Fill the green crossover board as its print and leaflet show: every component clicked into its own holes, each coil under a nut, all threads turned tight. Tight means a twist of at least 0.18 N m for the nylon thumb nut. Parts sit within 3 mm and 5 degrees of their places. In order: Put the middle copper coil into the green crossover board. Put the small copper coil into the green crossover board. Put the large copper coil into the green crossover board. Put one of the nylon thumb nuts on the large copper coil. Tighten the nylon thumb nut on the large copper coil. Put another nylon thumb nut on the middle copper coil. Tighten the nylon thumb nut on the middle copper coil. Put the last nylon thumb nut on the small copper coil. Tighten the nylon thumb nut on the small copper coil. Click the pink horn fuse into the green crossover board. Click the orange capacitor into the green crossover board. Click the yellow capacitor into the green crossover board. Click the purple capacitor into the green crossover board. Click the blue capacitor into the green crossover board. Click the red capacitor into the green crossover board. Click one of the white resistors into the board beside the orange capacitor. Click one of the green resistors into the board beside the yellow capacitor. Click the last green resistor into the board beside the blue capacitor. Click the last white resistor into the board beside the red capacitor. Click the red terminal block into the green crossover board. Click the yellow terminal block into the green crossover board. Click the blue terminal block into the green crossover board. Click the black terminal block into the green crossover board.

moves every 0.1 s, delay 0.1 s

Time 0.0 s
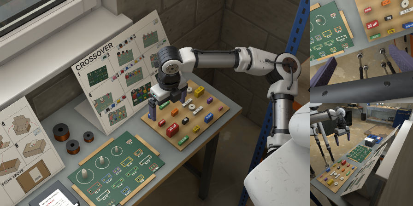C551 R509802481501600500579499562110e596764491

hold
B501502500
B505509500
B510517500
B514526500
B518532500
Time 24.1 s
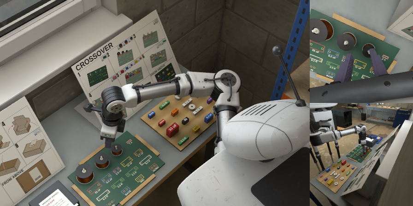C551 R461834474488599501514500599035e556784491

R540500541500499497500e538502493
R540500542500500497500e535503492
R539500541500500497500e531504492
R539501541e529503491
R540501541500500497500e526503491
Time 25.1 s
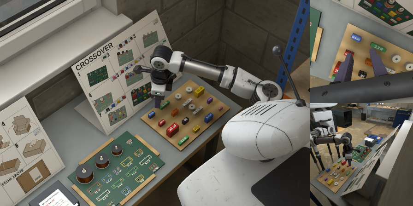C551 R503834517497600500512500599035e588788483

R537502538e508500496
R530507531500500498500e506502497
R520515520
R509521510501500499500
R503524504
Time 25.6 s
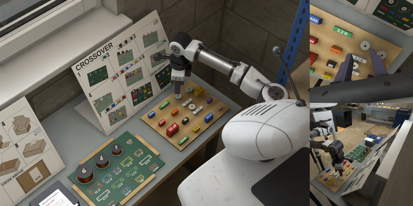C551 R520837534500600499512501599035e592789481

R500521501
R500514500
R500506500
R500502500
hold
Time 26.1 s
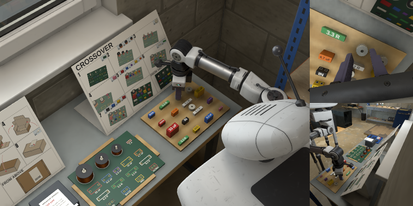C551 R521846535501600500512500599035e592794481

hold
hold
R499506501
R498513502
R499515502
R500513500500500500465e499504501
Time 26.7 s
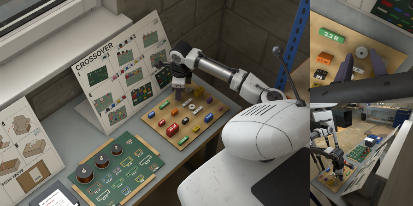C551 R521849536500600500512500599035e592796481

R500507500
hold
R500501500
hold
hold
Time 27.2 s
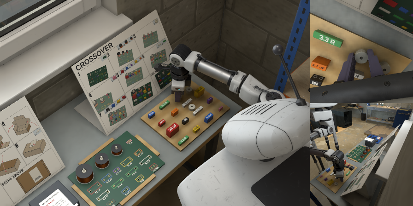C551 R521852536500600500512500599025e592797481

R500498500
R499489499500499500500
R498477498500497500500
R492467492500491499500e496482501
R486463485500483499500e495480501
R476470476500472500500e493485502
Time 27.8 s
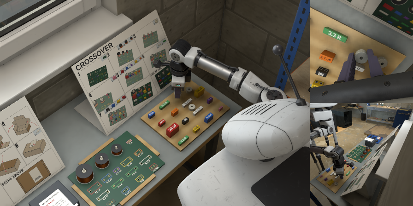C551 R519844534501600500506500600025e591793481

R470482468499464500500e490491504
R466493464499459500500e487497506
R464498463499458500500
R464500462499457500500
R464500462500457500500e480504509
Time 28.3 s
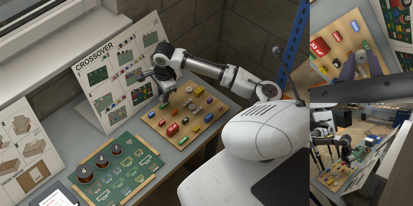C551 R504835518501600500444500583025e586789484

R464500462500457500500e477501509
R464500462499457500500e475501509
R464500463499457500500e472502509
R465500463500458500500e468504509
R465500462500458500500e467503508
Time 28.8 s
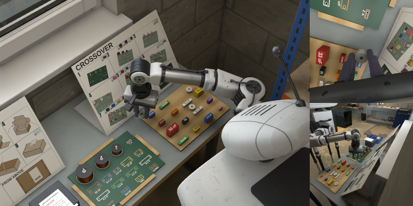C551 R485835498501600500402501517025e573790489

R465500462499457500500e465503507
R464500462499457500500e461501505
R464500462500457500500e461502504
R464501462500457501500e460502502
R464500463499457501500e458502500
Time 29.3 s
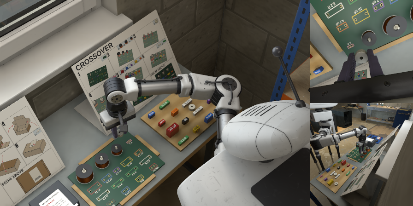C551 R468835480501600500414501449025e553791492

R465501462499458500500e457504498
R465500462500458500500e455502495
R466500463500458500500e457501493
R468501466500461500500e459501491
R474503473500469501500e469502492
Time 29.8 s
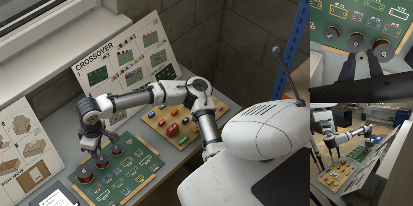C551 R447835458501600500484501401025e529792490

R481505480499477501500
R489508489499486500500
R495512494500493500500
R498511498
R499507499
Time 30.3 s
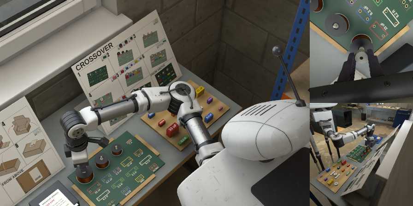C551 R438839449501600500521500402025e518794487

R500503500
hold
hold
hold
R501501501
R501503501
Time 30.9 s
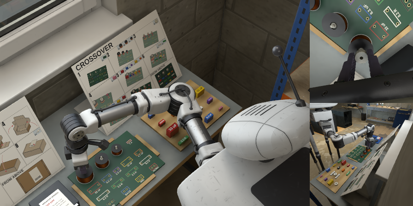C551 R438841449501600500521500402025e518795487

R501505501
R500506500
R500506500
R500506500500504500500
R500503500500523500500e500499500
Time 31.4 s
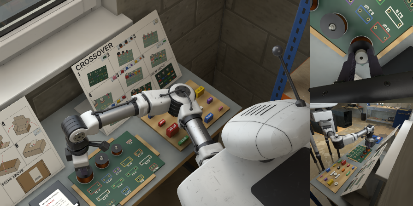C551 R439843449501600500521500402025e518797487

R500502500500543500500
R500502500500554500500e501495500
R500502501500556500500
R500502501500557500500
R500501501500557500500e500497500
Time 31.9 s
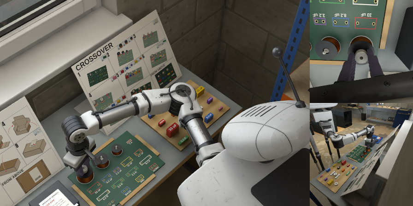C551 R438844449501600500442500418025e519796487

R500501501500556500500
R500501501500556500500e501494500
R500501501500557499500
R500501501500557499500e501494500
R501501501501556500500
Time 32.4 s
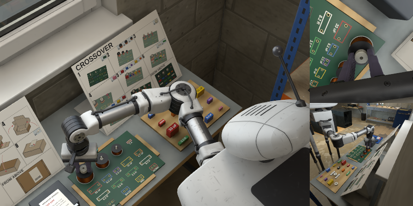C551 R438844449501600500400501508025e519794487

R501501501501556500500e501495500
R501501501500557499500
R501501501500557499500e501494500
R501501501500556500500
R501501501500556500500e502493500
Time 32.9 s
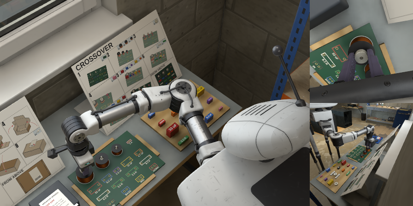C551 R438844449500600500455500589025e519791487

R501501501500556499500
R501501501500557499500e500492499
R501501500500557500500
R501501500500556500500e500493499
R501501500500556500500
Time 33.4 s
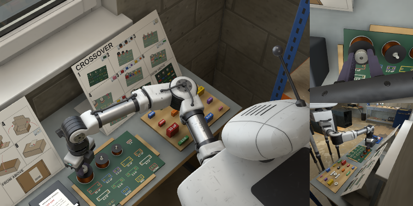C551 R438844449500600500553499585025e520788487

R501501500500557500500e501491499
R500500500500557500500
R500500500500556500500e499491498
R500500500499556500500
R500500500500556500500e500490498
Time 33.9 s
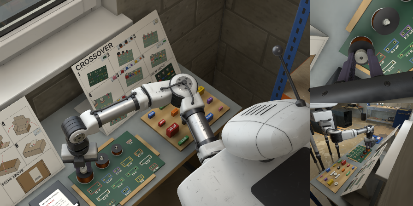C551 R439844449501600501600499508025e520784487

R500500500500556500500
R500500500500552500500e501489498
R500500500500533500500
hold
R500500500500502500500
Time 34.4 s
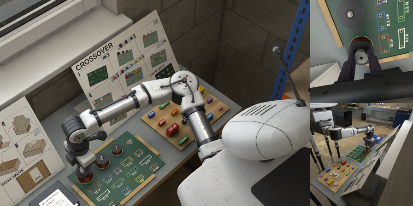C551 R439844449501600500568499426025e520779486

hold
hold
R500500500500500500510
R500500500500500500508
hold
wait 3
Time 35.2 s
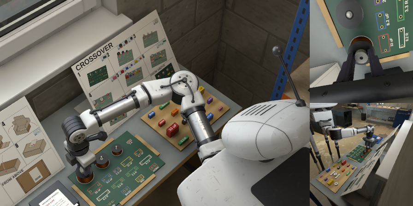C551 R439844449501600500567500426033e520779486

R500500500500496500500
R500500500500477500500
R500500500500456500500e500508502
R500500500500446500500
R500500500500443500500e499508501
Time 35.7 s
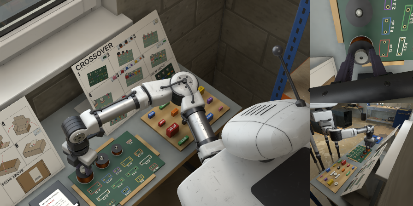C551 R439844449501600500587499452033e520781486

R500501500500443500500
R500500500500443500500e499508501
R500500500500443500500
R500500500500443499500e499507501
R500501500500443499500
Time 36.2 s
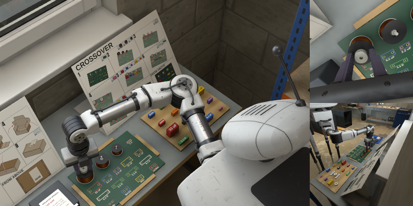C551 R439844449500600500586500551033e520786487

R500500500500443500500e498507500
R500500500500443500500
R500500500500443500500e499504500
R500500500500443500500
R500500500500443500500e501505501
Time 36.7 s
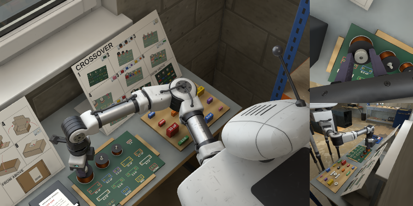C551 R438844449501600500498500600033e519790487

R500500500500443500500
R500500500500443500500e499504500
R500501500500443500500
R500501500500444500500e499505500
R500500500500443500500
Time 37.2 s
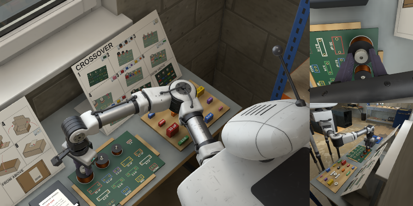C551 R438844449501600500413501549033e519793487

R500499500500443500500e500501500
R500500500500443500500
R500500500500443500500
R500500500500443500500e500502500
R500501500500443500500
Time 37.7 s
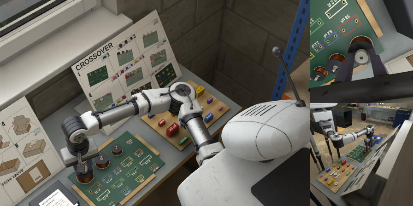C551 R439844449501600500409501458033e519795487

R500500500500443500500e499504500
R500500500500443500500
R500500500500443500500e500502500
R500501500499447500500
R500500500500467500500
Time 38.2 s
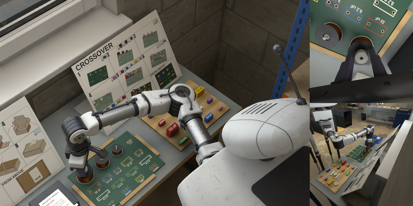C551 R439844449501600501501501400033e518797487

R500500500500488500500
R500500500500498500500
R500500500500500500484
hold
hold
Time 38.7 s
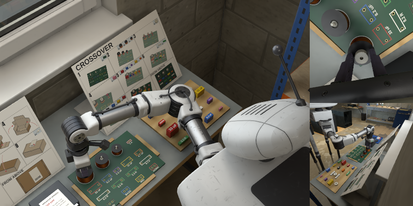C551 R438844449501600500531500405033e518798487

hold
R500500500500504500500
R500500500500523500500
R500500500500544500500
R500500500500555500500e501492500
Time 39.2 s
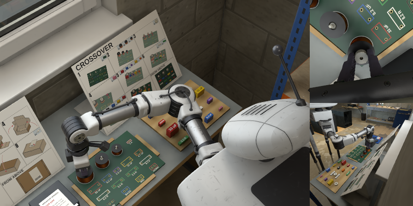C551 R438844449501600500518500402026e518798487

R500500500500557500500
R500500500500557500500e501492500
R500499501500557500500
R500499501500557500500
R500499501500557500500e501495500
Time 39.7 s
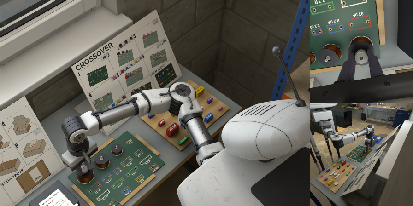C551 R438844449501600500432501426026e519795487

R500499500500557500500
R500499500501557500500
R500499500501557500500e500495500
R501499500500557500500e501493500
R501499500500557500500
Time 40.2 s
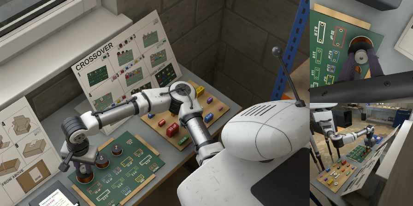C551 R438844449501600500405501532026e519794487

R501499500500557500500e502492500
R500499500500557500500
R500499500500557500500
R500499500500557500500e499495499
R500499500500557500500e500491499
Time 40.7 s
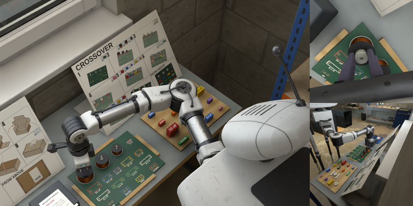C551 R438844449501600500480500598026e519791487

R500499500500557500500
R500499500500557500500e500492499
R500499500500557500500
R500499500500557500500e501491499
R500499500500557500500
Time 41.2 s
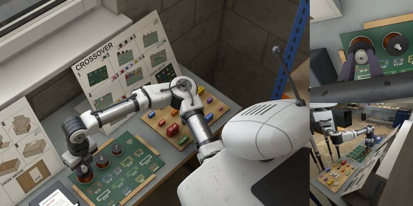C551 R439844449501600500575499566026e520787487

R500498500500557500500e501491499
R500498500500557500500
R500498500500557500500e500489498
R500498500500557500500
R500498500500553500500e499488497
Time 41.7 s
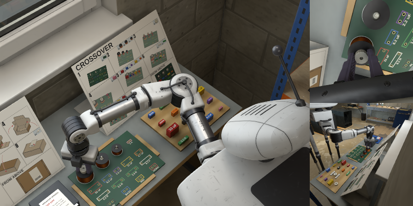C551 R439844449501600500595499468026e520783486

R500498500500534500500
R500498500500513500500
hold
hold
hold
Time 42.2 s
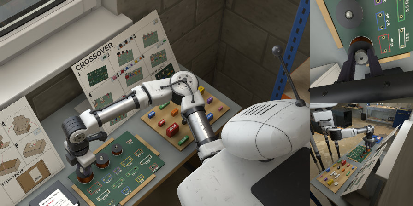C551 R439845449501600500567499426026e520780486

hold
R499497500
R499496500
hold
hold
R500496499500500500510
R500496499500500500507
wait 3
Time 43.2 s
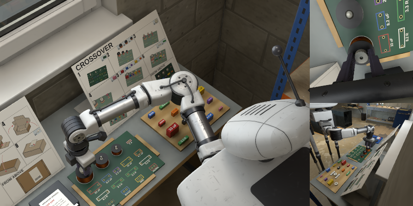C551 R438844449501600500567499426028e520780486

hold
R501502501500488500500
R501501500500466500500
R500500500500449500500e499507501
R500500500500444500500
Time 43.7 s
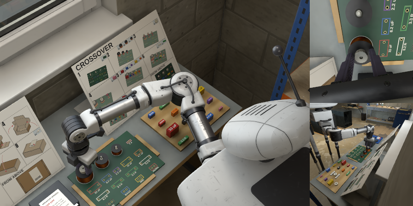C551 R439843449501600500587499451033e520781486

R500500500500443500500
R500501500500443500500e498510501
R500501500500443500500
R500500500500443500500e500506501
R500500500500443500500
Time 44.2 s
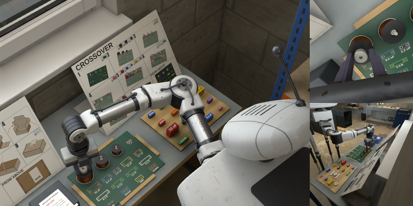C551 R438844449501600500591499542033e520786487

R500500500500443500500e498506500
R500500500500443500500
R500500500500443500500e498506500
R500500500500443500500
R500500500500443500500e499504500
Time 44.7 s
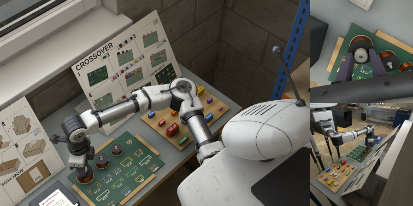C551 R438844449501600500509500600033e519790487

R500500500500443500500
R500500500501443500500e499504500
R500500500500443500500
R500500500500443500500e499505500
R500500500500443500500
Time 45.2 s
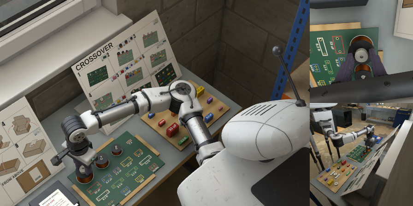C551 R438844449501600500413501549033e519793487

R500500500500443500500e500501500
R500500500500443500500
R500500500500443500500
R500500500500443500500e499504500
R500500500500444500500
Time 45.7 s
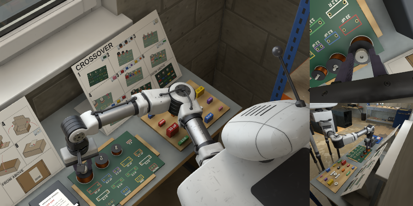C551 R438843449501600500414501449033e518795487

R501500500500443500500e500502500
R500501500500443500500
R500500500499443500500e500502500
R500499500499443500500
R500500500500456500500
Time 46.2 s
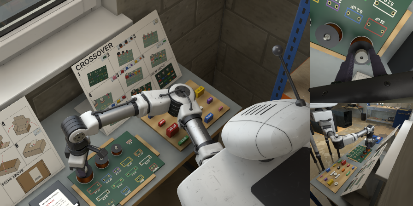C551 R438844449501600500491500400033e518797487

R500501500500478500500
hold
hold
R500500500500500500484
hold
hold
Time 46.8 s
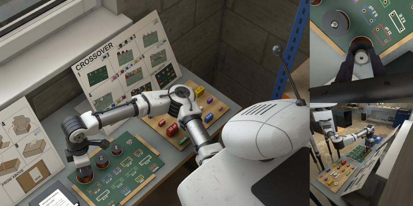C551 R438844449501600500531500405033e518798487

hold
hold
hold
R500500500500513500500
R500500500500535500500e501494500
R500500500500551500500
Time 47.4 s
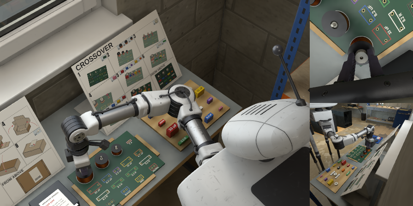C551 R438844449501600500524500403026e518798487

R500500500500556500500
R500500500501557500500e500495500
R500499500501557500500
R500499501501557500500e500495500
R500499501500557500500e501494500
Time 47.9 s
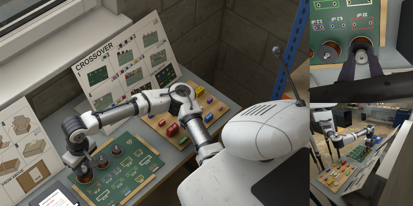C551 R438844449501600500432500426026e519796487

R500499501501557500500
R501499501501557500500e501495500
R501499501500557500500
R501499501500557500500e501494500
R500499500500557500500
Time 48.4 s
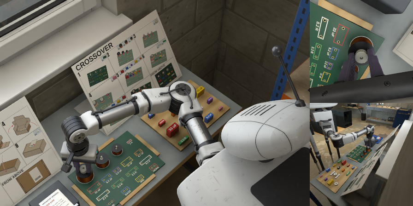C551 R438844449500600500402500522026e519794487

R501499500500557499500e501494500
R501499500500557499500
R501499500500557500500e502492500
R501499500500557500500
R501499500500557499500e499493499
